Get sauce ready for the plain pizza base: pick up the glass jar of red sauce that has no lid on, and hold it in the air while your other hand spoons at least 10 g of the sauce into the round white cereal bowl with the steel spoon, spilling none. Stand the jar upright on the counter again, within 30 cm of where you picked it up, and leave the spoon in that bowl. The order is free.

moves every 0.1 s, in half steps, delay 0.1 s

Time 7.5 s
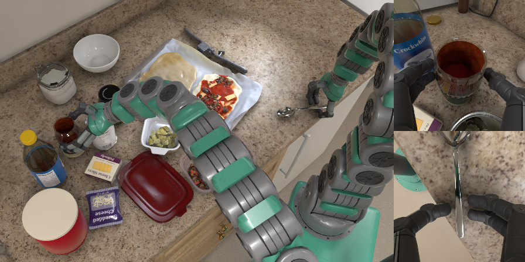C559 R607770434480598495475500597021t500480630i512519631m488519630e614649403 L420747394416553491489500599072t500545646i512457647m488456647e511683353

Lt500498500i500505500m500505500
Lt500496500i500505500m500505500
Lt500496500i500505500m500505500
Lt500495500i500505500m500500499
Rm500502501 Li500503500m500503500
Lt500482497i500513498m500514498
Lt500469492i500524494m500525495
Lt500464488i500529492m500530493
Rm500502502 Lt500465489i500528493
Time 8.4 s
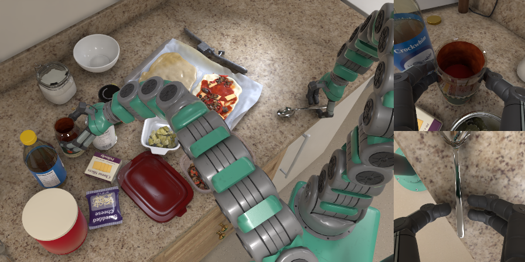C559 R607770434480598495475500597021t500480630i512519631m488519630e614649403 L420747394416553491489500599061t500540645i512463646m488461646e511683353

Lt500463488i500530492m500531493
hold
hold
Rt500505500i500495500m500496501
Rm500495500
Ri500495500m500495500
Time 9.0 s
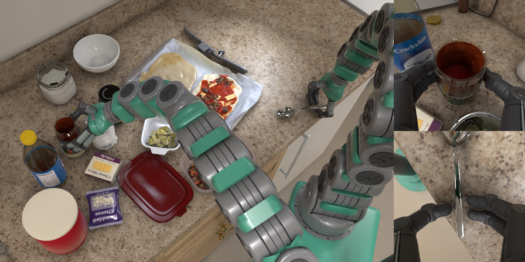C559 R607770434480598495475500597015t500484630i512516631m488516630e614649403 L420747394416553491489500599060t500539645i512463646m488461646e511683353

Rt500503500i500495500m500495500
Rt500503500i500495500m500495501
Rt500503500i500495500m500496501
Rt500504500i500495500m500495501
Rt500499500i500495500m500501500
